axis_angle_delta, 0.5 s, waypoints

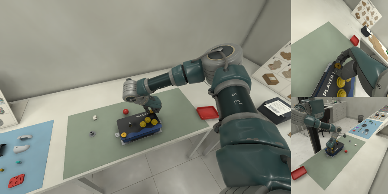R 513 -207 64, -1 0 -100, 4 -100 0, 16, tips 15 30 124, 24 61 125, 6 61 125, -10 43 56, -22 42 51. Base. Head -20 46. Camera 130 -31 607, 65 -24 -72, -34 -94 0

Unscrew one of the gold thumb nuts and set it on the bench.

position: 0.0 0.1 0.1; rotation: 0.00 0.00 1.00 68.2; gripper: 0.2; thumb: 0.2 2.4 -0.9; index: -0.2 -1.3 -0.4; middle: -0.1 -1.1 -0.5; ring: 0.0 0.0 0.0; little: 0.1 -0.1 0.1
base: 0.0 0.0 0.0
